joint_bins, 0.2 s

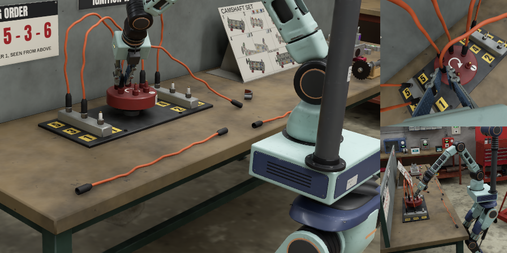R joints -18 29 -2 102 -51 32 86, 650 52 138, 53 -30 -80, -50 -87 -1, 17. Torso joints 352. Base. Camera -655 1306 659, 60 -72 -35, -76 -65 5

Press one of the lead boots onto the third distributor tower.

127 131 126 128 126 126 131 0 128 128 128 128
